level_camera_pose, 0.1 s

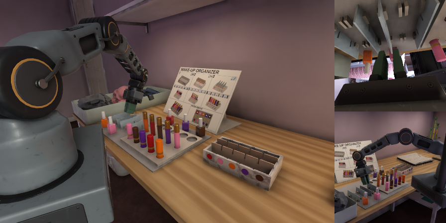R -205 268 810, -32 90 -29, 66 0 -75, 14. Base. Camera 358, -2 33 94, 100 5 0
R449567453468590471566500425014 B500500500

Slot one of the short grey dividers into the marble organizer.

R449569453468590472566500425014
